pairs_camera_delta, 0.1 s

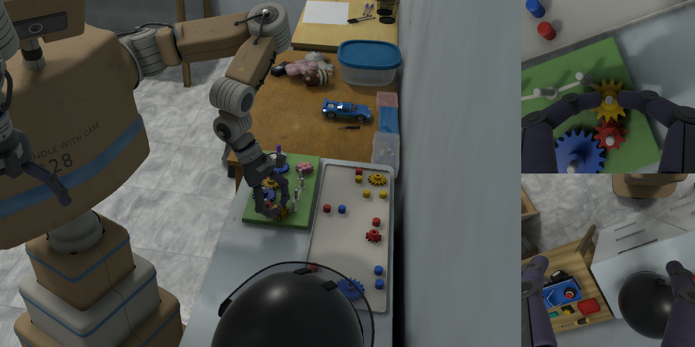R -325 72 737, 0 80 60, 56 -50 66, 126, tips 0 -74 146, 0 74 147. L 49 86 1268, 47 83 30, -50 53 -69, 13, tips 0 17 130, 0 -13 130. Base. Camera 856, 0 -80 -60

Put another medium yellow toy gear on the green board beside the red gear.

R: position x=+0 y=+0 z=+0 | L: position x=+0 y=+0 z=-1 grip=-13 thumb thumb_x=+0 thumb_y=-3 thumb_z=-1 index index_x=+0 index_y=+4 index_z=-2 | base forward=+0 left=+0 turn_left=+0.0
